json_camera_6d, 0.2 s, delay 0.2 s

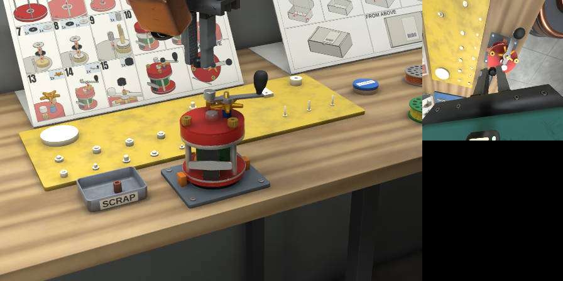R -17 -120 957, 3 89 45, 81 25 -53, 17. Base. Camera 515, -3 -89 -45
{"arm": {"position": [-0.017, -0.120, 0.957], "rotation": [0.580, -0.383, 0.718, 0.814, 0.245, -0.527], "gripper": 0.017}, "base": [0.000, 0.000, 0.000]}

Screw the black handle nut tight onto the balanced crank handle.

{"arm": {"position": [0.021, -0.088, 0.954], "rotation": [0.495, -0.406, 0.768, 0.868, 0.196, -0.456], "gripper": 0.013}, "base": [0.000, 0.000, 0.000]}
